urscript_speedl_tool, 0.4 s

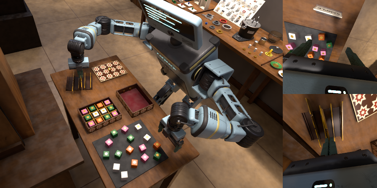R -276 870 900, 0 100 -1, 97 0 25, 2. L 217 824 469, 0 100 1, 55 1 -83, 110. Base. Camera 968, 8 74 67, 99 -11 0

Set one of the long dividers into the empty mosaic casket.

speedl(in_tool([-0.105, 0.201, 0.004, -0.01, -0.04, -0.21]), a=5) # right
rq_move(254) # right
speedl(in_tool([0.000, 0.000, 0.000, 0.00, 0.00, 0.00]), a=5) # left
rq_move(0) # left
set_base([0.000, 0.000, 0.000])
